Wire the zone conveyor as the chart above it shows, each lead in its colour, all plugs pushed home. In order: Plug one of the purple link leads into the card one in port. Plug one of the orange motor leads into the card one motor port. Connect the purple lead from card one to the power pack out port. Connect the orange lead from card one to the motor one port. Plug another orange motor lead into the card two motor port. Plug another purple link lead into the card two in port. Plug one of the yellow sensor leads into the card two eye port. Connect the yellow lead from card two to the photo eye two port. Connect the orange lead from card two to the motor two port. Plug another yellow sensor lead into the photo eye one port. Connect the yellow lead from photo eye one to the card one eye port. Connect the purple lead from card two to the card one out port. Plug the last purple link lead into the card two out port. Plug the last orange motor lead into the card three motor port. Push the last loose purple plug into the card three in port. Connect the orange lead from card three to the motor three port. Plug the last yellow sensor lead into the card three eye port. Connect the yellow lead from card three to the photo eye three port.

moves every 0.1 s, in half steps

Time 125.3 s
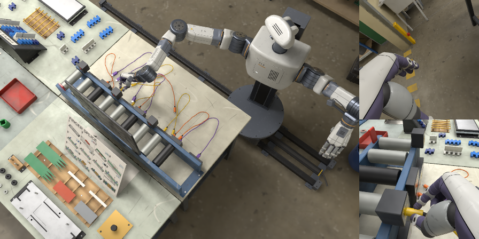C567 R401927475456581462434499575000t513536623i516557625m507545563r490543556l478542551e480894546 L647867372500600500552500585096t515512623i521394624m504394625r487393622l472396602e708882411

R500502500500500500500t499499500i500501500
R500502500t499496500i500503500
R502500501t499495500i499504500
R504490506t501493500i499506499m500501503r500498503l501498503
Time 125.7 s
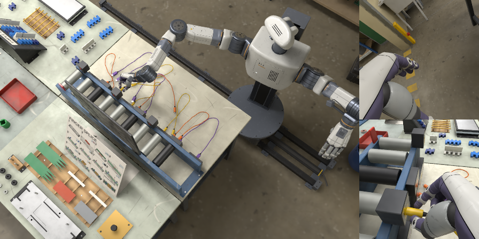C567 R401927475456581462434499575005t513532623i516561626m507545563r490543556l478542551e480894547 L646867372500600500552500585096t515512623i521394624m504394625r487393622l472396602e708882411

R509478509t502495501i499506500m500499504r500499503l500499503
R529470500498492499500t502498501i500503500m499499508r500498506l500499504
R549472490500484500500m499500505r500499504l500499502
R573496486499478502500i500499500m500501504l500500502
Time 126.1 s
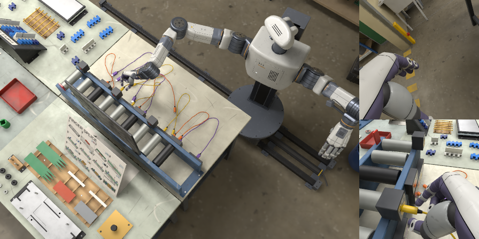C567 R407921475458581459430500571012t515528624i515566625m506544570r490541562l478540555e481894551 L646867372500600500552500585096t515512623i521394624m504394625r487393622l472396602e708882411

R588526486499476502500m500500502r500500502l501498503
R595544491498474499500m500500502r500500502
R596548492499474497500m500500502r500500502l501499503
R596548492498474499500m500500502r500500502
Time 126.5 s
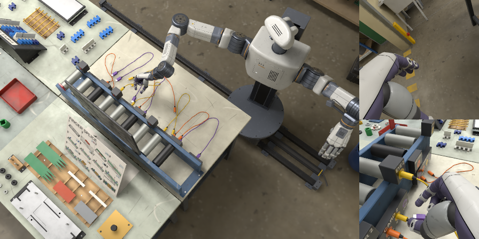C567 R424927473465580452419500559012t515528624i515566625m506544572r490541564l479539558e483900562 L646867372500600500552500585096t515512623i521394624m504394625r487393622l472396602e708882411

R597548490500474500500
R597548490500474500500
R596548492498474499500m500500501
R595546491498474499500
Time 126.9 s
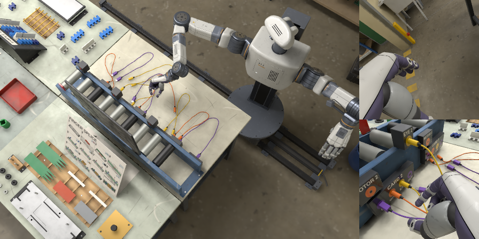C567 R445937471473580446410499543011t515528624i515566625m506544574r490541565l479539559e486905570 L646867372500600500552500585096t515512623i521394624m504394625r487393622l472396602e708882411

R595548491501474498500
R592552488501472498500
R583558484498472499500
R561566478498474499500
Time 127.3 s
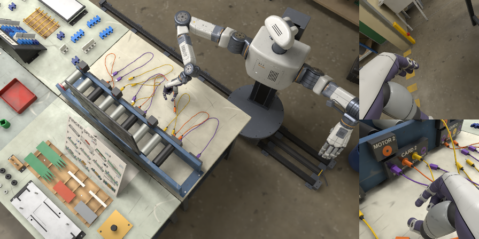C567 R468950468486580441403500522011t515528624i515566625m506544574r490541565l479539559e487907572 L646867372500600500552500585096t515512623i521394624m504394625r487393622l472396602e708882411

R536570475500478500500
R516558481500486500500
R504540491
R499518497
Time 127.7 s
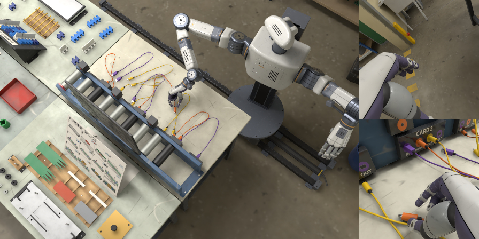C567 R473961464492579440401500512011t515528624i515566625m506544574r490541565l479539559e485907569 L646867372500600500552500585096t515512623i521394624m504394625r487393622l472396602e708882411

hold
hold
hold
R498502510500498500500t500503499i500497499
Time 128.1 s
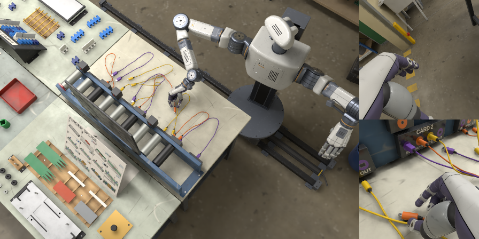C567 R473962464493579440401500512011t515528624i515566625m506544574r490541565l479539559e485907569 L646867372500600500552500585096t515512623i521394624m504394625r487393622l472396602e708882411

R496504522500496500500t501510498i501491498m500500498r500500499l500501499
R494508541500492500500t501504499i501496499m499500500r500499500l500501500
R491512553501490498500t501509498i501491498m500500498r500500498l500500498
R493520539501492498500t499496501i499504501m500500501r500500501l500500501e535518552
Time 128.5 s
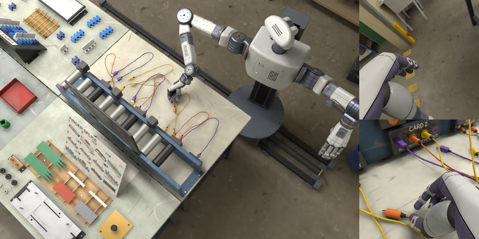C567 R471965473497580440400500506000t516537623i516557623m506544573r490540564l479539558e491910580 L646867372500600500552500585096t515512623i521394624m504394625r487393622l472396602e708882411

R498524514
R501518489500498500500
R504508473t500497501
R506500468
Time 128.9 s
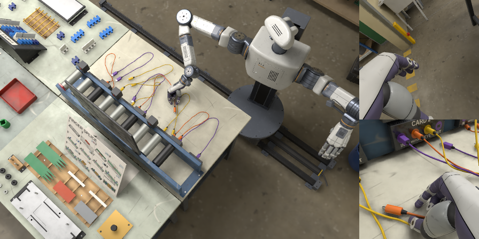C567 R472967471498580440400500504007t515531624i515563625m506544574r490541566l478539560e491910579 L646867372500600500552500585096t515512623i521394624m504394625r487393622l472396602e708882411

R507500470
R505502471
R502502472
R500502476
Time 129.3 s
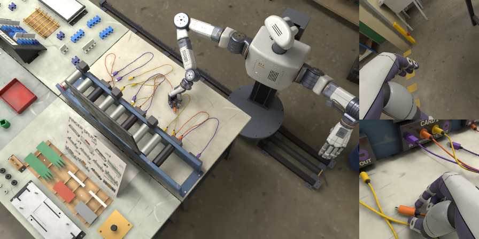C567 R473967464498580440400501505008t515531625i515563625m506544574r490541566l478539560e486908572 L646867372500600500552500585096t515512623i521394624m504394625r487393622l472396602e708882411

R500502480
hold
R500502496
hold
Rt499499500
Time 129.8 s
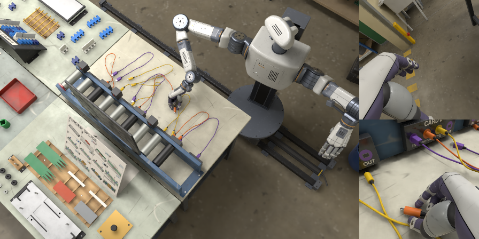C567 R473967462498580440400501505008t515531624i515563625m506544574r490541566l478539560e485907568 L646867372500600500552500585096t515512623i521394624m504394625r487393622l472396602e708882411

Rt499505500i500497501
hold
Rt500506500i501495500
Rt500501500i501495500
